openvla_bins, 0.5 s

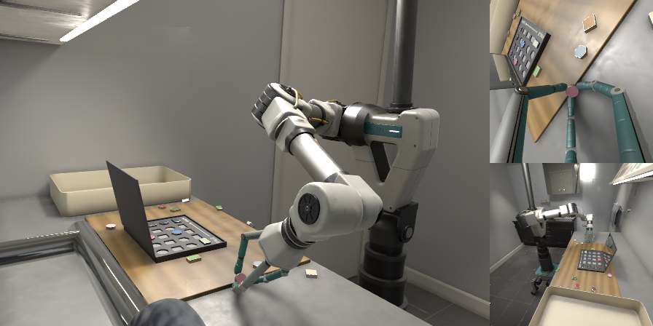R -7 239 743, -45 58 68, 41 81 -42, 21, tips 0 -16 199, 16 9 199, -15 8 199. Base. Camera 1228, 4 -98 -18

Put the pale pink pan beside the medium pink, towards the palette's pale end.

84 104 154 98 109 78 9 128 128 128 128 128 128 128 128 128 128 128 128
